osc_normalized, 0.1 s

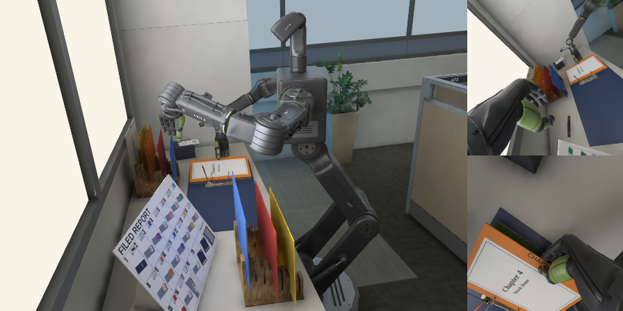R 408 -339 39, -6 83 -55, 10 -55 -83, 0, tips 14 37 124, 21 49 124, 4 50 124, -12 50 122, -28 53 110. L 441 273 392, 9 -23 -97, -34 91 -25, 29, tips 15 -25 124, 21 -69 125, 4 -69 125, -12 -70 122, -27 -72 109. Base. Camera 140 1394 775, 10 -92 -38, -99 -8 -7

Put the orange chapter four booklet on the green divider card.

[0.000, 0.000, 0.000, 0.000, 0.000, 0.000, 1.00, -0.006, -0.088, 0.037, 0.006, 0.060, 0.031, -0.003, 0.013, 0.007, 0.000, 0.013, 0.006, -0.006, 0.017, 0.004, 0.000, 0.000, 0.000, 0.000, 0.000, 0.000, 0.40, 0.000, 0.000, 0.000, 0.000, 0.000, 0.000, 0.000, 0.000, 0.000, 0.000, 0.000, 0.000, 0.000, 0.000, 0.000, 0.000, 0.000, 0.000]
